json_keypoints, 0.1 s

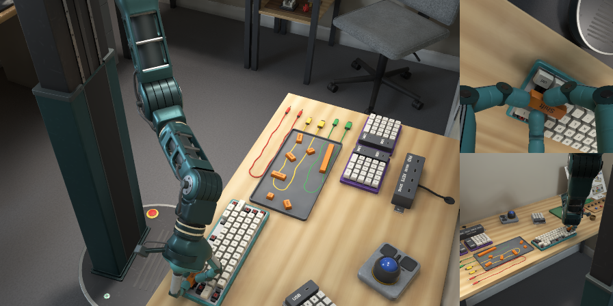R 342 -391 848, 0 0 -100, 15 99 0, 19, tips 0 -17 135, 15 9 137, -16 9 137. Base. Camera 602 -924 1784, -22 69 -69, 95 30 0
{"arm": {"points": [341.9, -391.2, 968.0, 338.8, -410.2, 848.0, 344.5, -372.0, 848.0], "thumb": [0.0, -17.1, 135.4], "index": [15.5, 8.9, 136.9], "middle": [-15.5, 9.0, 136.9]}, "base": [0.0, 0.0, 0.000]}

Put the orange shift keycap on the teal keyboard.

{"arm": {"points": [341.9, -391.2, 959.3, 339.9, -402.9, 839.4, 343.4, -379.4, 839.3], "thumb": [0.0, -17.1, 135.3], "index": [12.5, 8.0, 135.2], "middle": [-12.5, 8.0, 135.1]}, "base": [-0.1, 0.0, 0.000]}
